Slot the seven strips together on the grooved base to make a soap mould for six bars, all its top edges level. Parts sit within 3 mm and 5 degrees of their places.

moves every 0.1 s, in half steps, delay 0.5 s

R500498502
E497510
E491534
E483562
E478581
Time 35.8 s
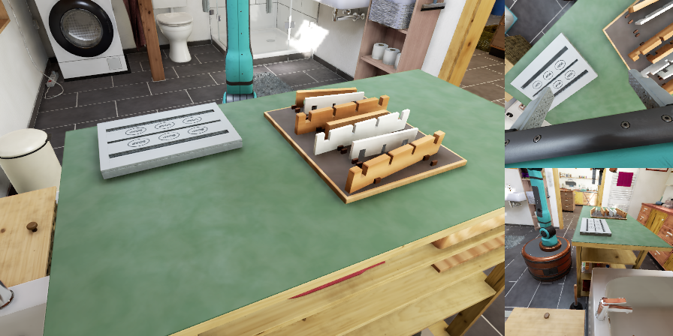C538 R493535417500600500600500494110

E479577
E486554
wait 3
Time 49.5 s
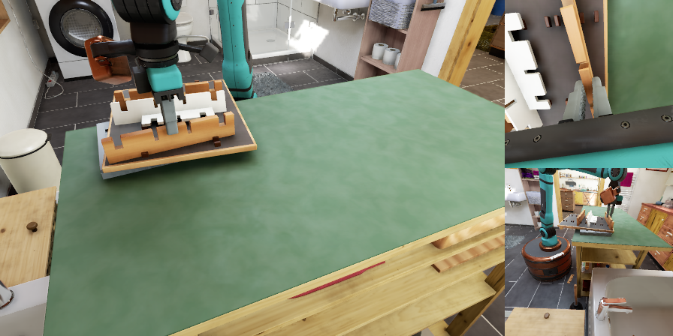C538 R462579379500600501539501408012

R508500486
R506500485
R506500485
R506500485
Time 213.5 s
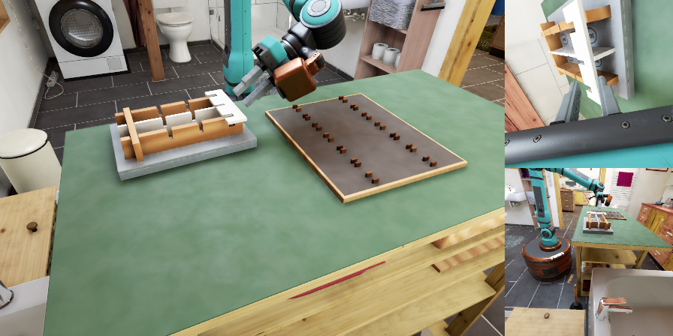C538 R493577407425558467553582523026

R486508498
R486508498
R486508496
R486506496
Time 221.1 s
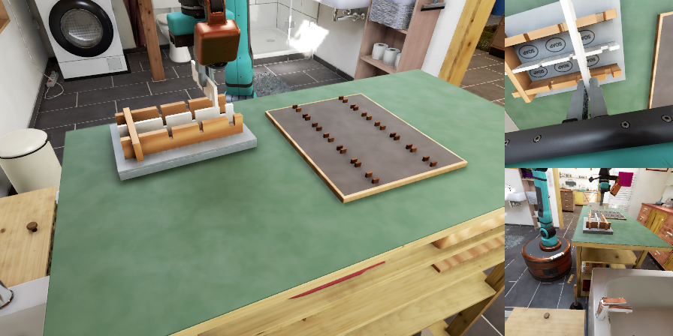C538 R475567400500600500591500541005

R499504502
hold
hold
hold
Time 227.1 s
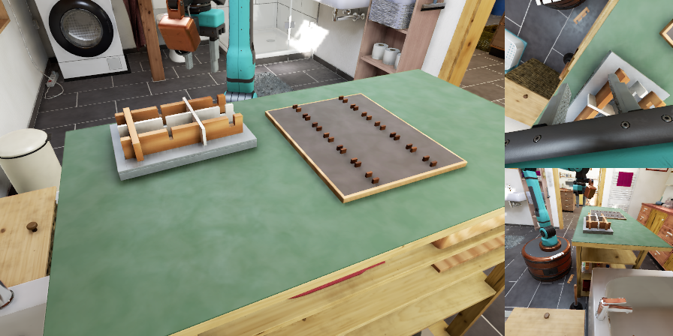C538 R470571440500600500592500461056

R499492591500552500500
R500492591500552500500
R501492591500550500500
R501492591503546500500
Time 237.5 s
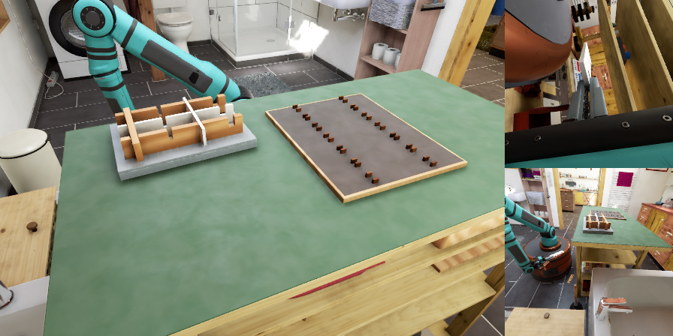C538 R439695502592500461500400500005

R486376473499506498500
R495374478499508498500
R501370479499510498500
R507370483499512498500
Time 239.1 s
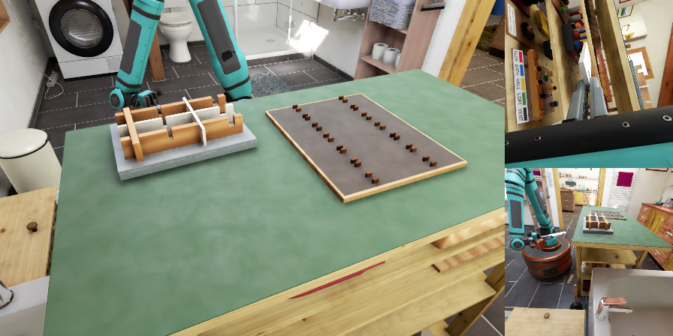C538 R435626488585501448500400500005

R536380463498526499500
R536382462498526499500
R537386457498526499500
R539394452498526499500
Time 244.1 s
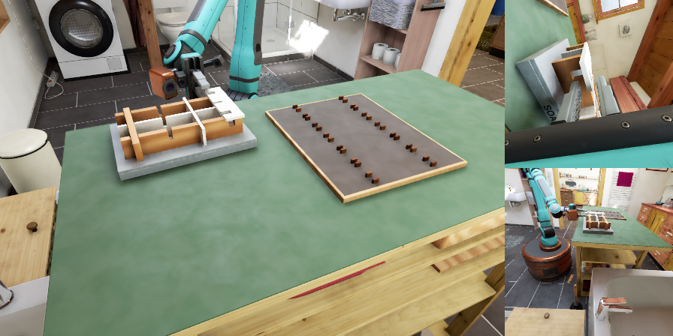C538 R473581425540501408500400499024

R486498530
R482498542
R481498542
R486498538
R491498526
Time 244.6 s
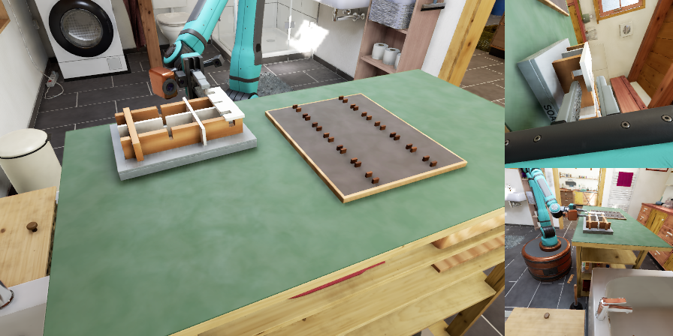C538 R473581426540501408500400499024

R496498514
hold
hold
hold
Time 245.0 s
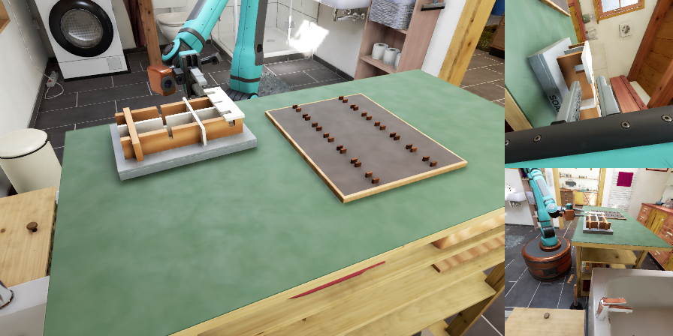C538 R470581431540501408500400499024

R500488502500500500503
R500476502500500502500
R500456502502498506500
R502440502504498510500
R507428499506496517500
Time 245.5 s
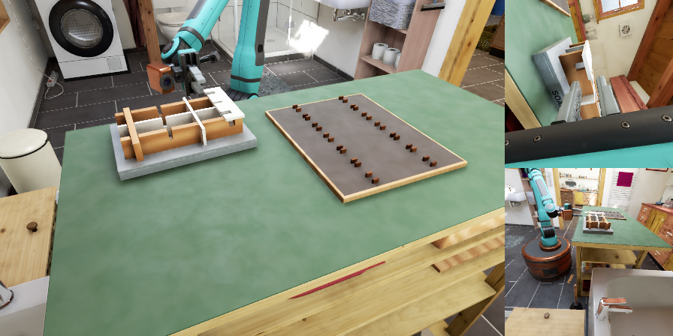C538 R470581433540501408500400499024

R512428492509494525500
R519434486512492533500
R524446482515490540500
R526454481516490543500
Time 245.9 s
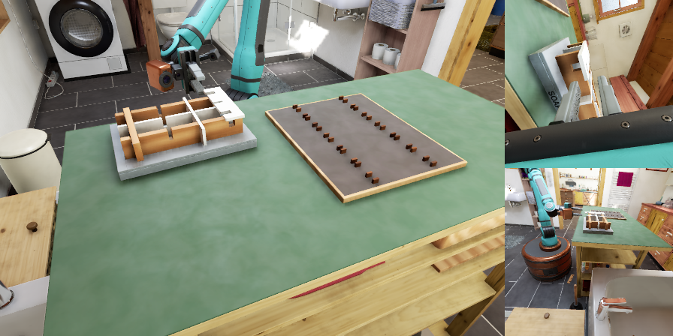C538 R470578433540502409501400498027

R529460481517490545500
R527464480517490547500
R527468481517488547500
R523476483518488547500
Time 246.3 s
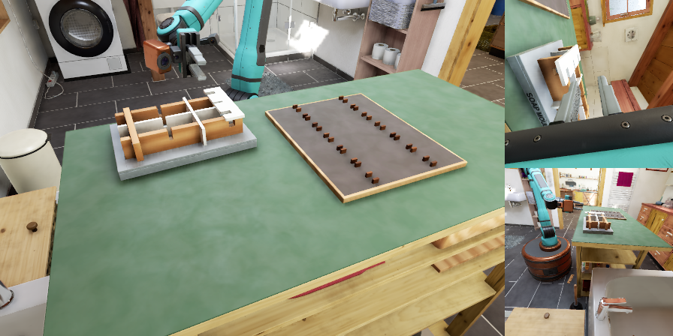C538 R472568432542512410514401493027

R522484484517488547500
R518494485518490547500
R518500485518488547500
R517504486517488547500
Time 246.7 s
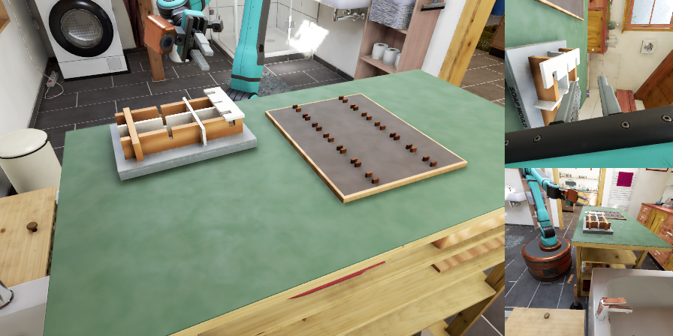C538 R476562428542530415537408486027

R517504486517488547500
R515504487518490547500
R515504487518490547500
R515504487517490547500
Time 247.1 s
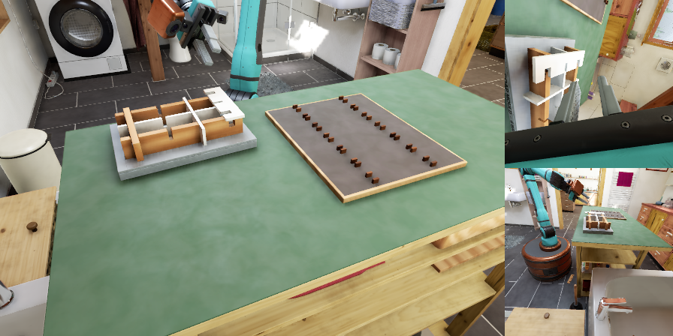C538 R479560426539546420557420482027

R515504488517488547500
R513502486518488547500
R513504486518488547500
R513502487519488547500
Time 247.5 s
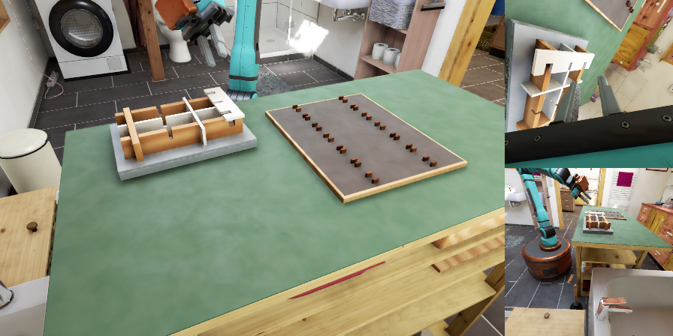C538 R482562423529563428578441479027

R513502487518490545500
R512500487518490545500
R511502486517490546500
R512500488517488548500
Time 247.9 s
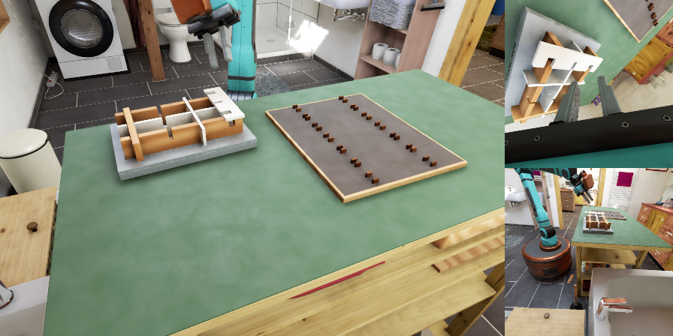C538 R484562421516575436591463479027

R512502488518488548500
R514506488518488548500
R514508486517488546500
R514514486518488546500
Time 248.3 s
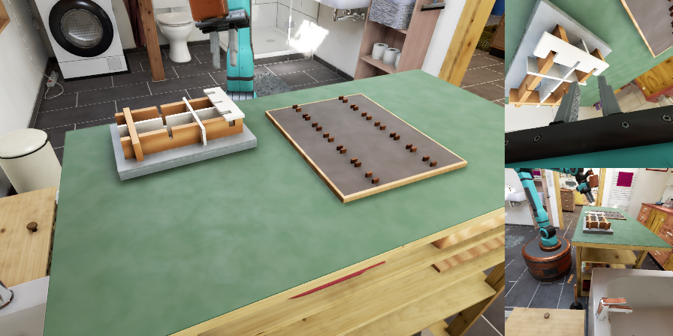C538 R486563419500583444598488482027

R515514486517490546500
R515516487518490547500
R515516487517490547500
R513516487518488547500
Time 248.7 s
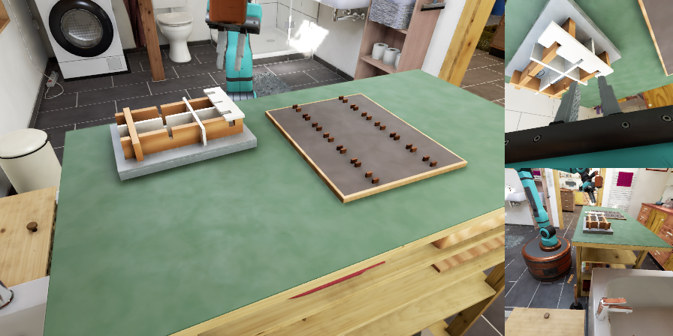C538 R488564416482586451598514489027

R514516486517488548500
R514516486518488548500
R515516484519488547500
R513516487519490547500
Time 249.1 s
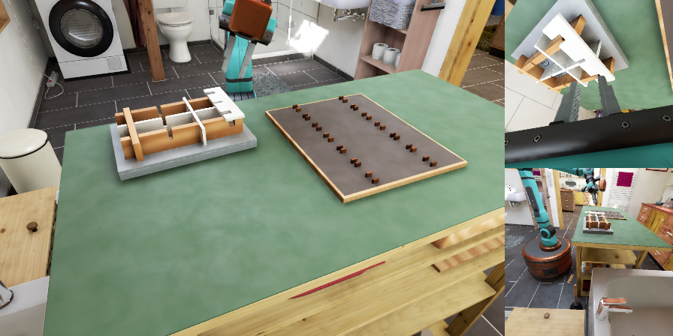C538 R490566414464583458592538496027

R511518487517490546500
R505522491516490543500
R502524492515490539500
R497522495513492532500
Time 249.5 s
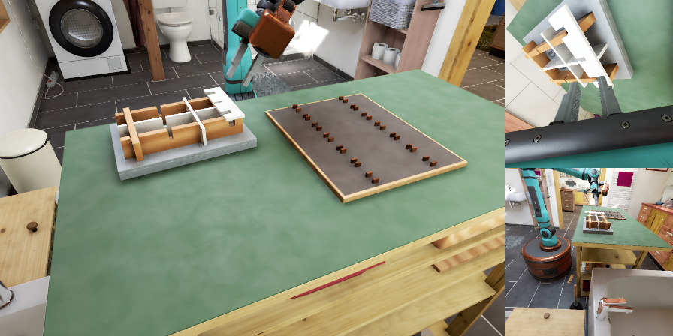C538 R492569412447576462580559507027

R494518498510494524500
R496512501
R497504501502498507500
hold
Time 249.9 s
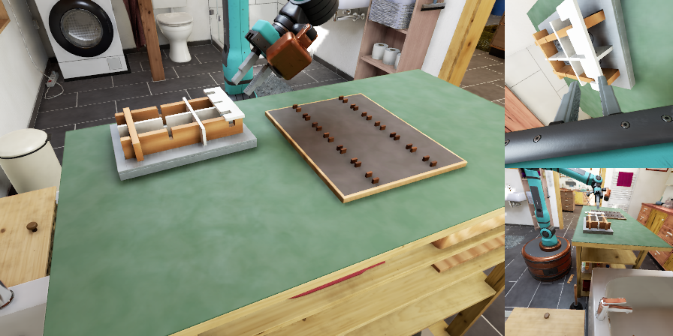C538 R494572410432565466564575517027

hold
hold
R498500504
R497504503
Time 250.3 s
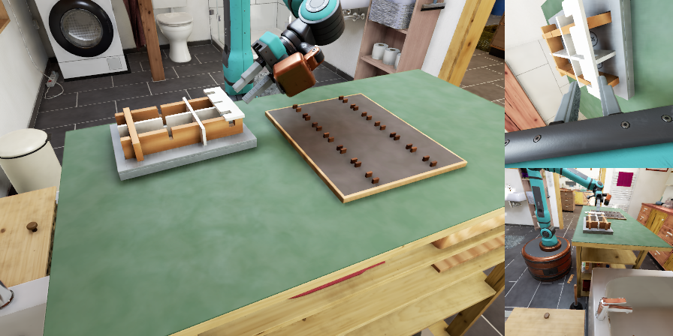C538 R493575409426558466553582523027

R495508502
R494510499
R492512499
R492512499
R490512498
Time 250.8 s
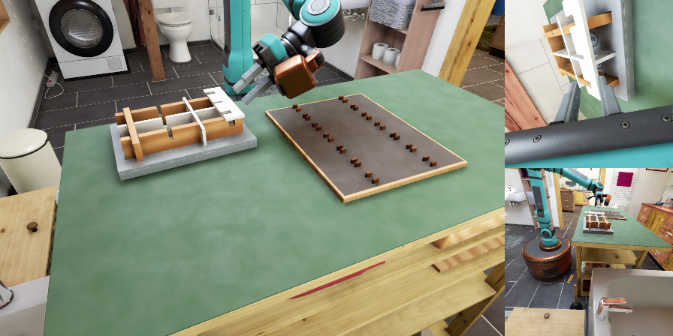C538 R493576409425557466552582523027

R490510498
R488508497
R486508496
R486508496
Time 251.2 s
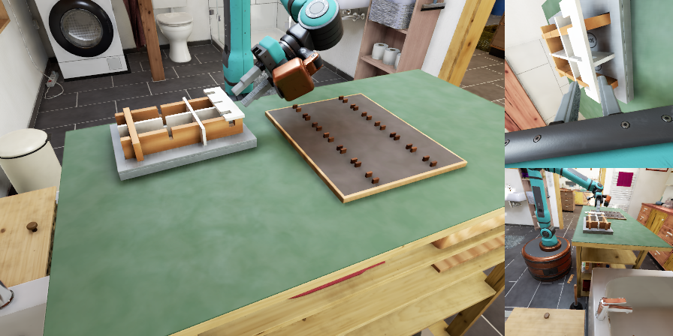C538 R493578409425557466552582523027

R486508496
R486508496
R488506497
R488506497
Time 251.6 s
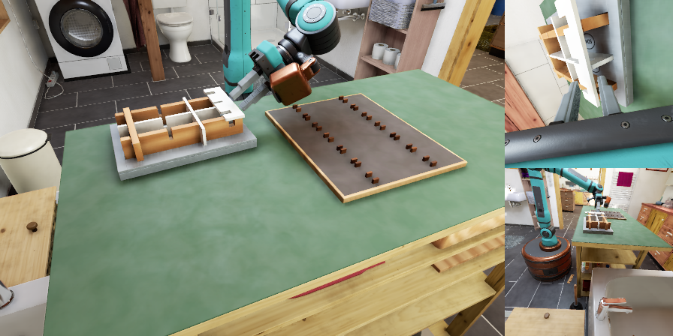C538 R491579408425557466552582523027

R490504498
R492502499
hold
hold
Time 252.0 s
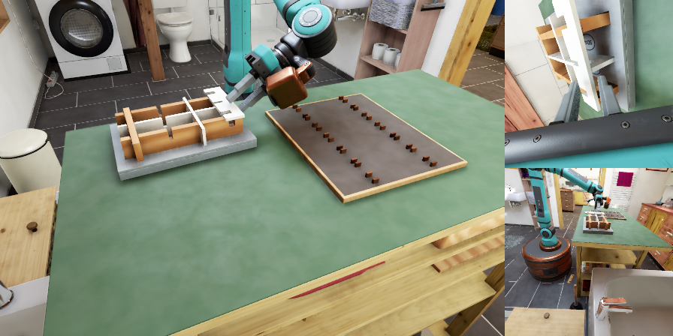C538 R489581407425557466552582523027

hold
R499498502500500500497
R499498502500500500496
hold
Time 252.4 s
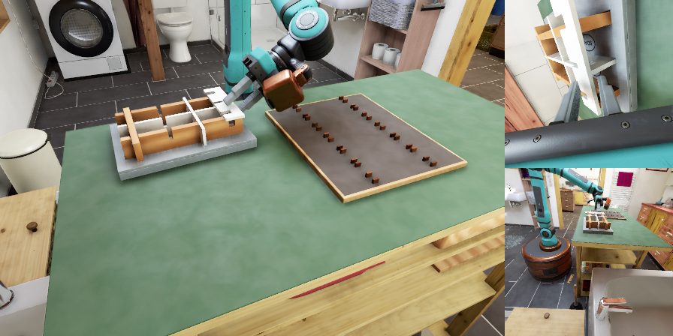C538 R488582406425557466552582523027

R499498502500500500497
hold
R498498504500500500497
hold
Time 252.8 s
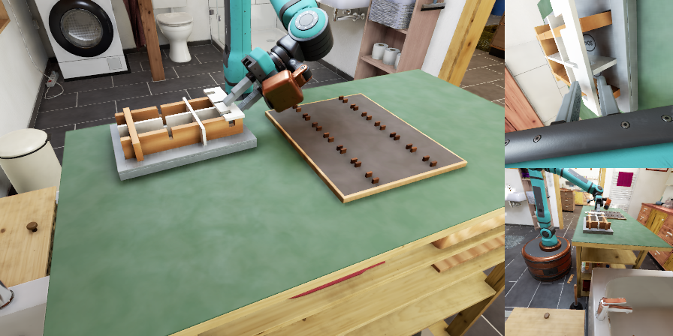C538 R488582406425557466552582523023

R499498502500500500497
R499498502
hold
R497500501502500496500
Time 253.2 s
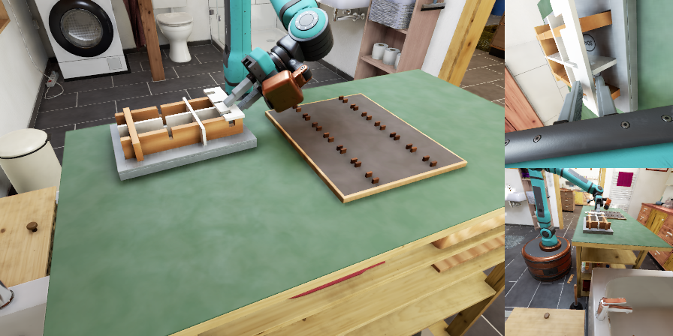C538 R488582406425557466552582523017

R497496501506500485500
R497494501513500471500
R497490501519500458500
R497488501522500451500
R497488501523500449500
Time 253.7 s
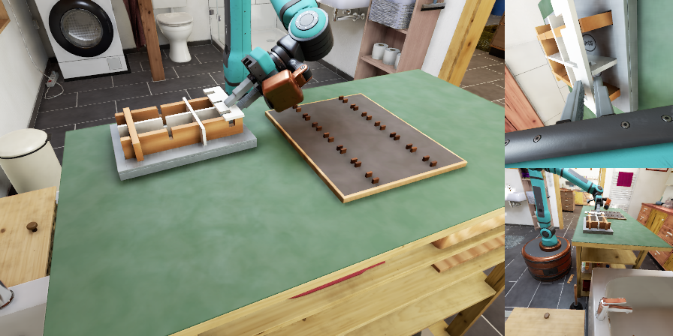C538 R488582406425557466552582523016

R497488501523500449500
R496488498521500448500
R496488498521500448500
R495488498521500448500
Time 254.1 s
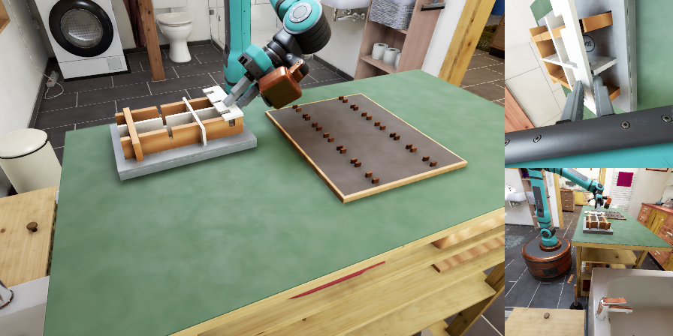C538 R487581406433568470562573528016

R494488499522500451500
R494490499519500458500
R492490499515500467500
R492490499510500476500
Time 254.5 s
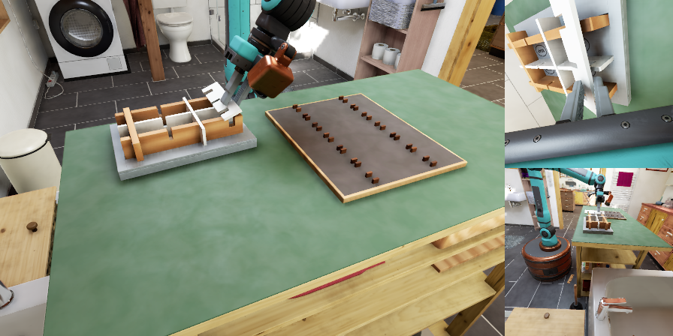C538 R487579406454586480579551535016

R490492498508500482500
R490492498506500485497
R488492497506500485500
R488492497506500485500
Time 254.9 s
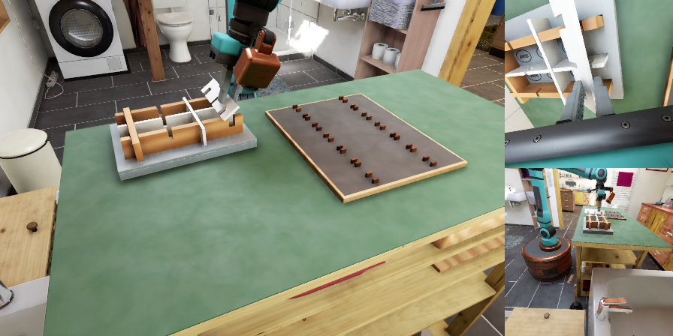C538 R486578406476596489588526539016

R488494497506500485497
R486496496506500487500
R486498496506500487497
R486498496506500487500
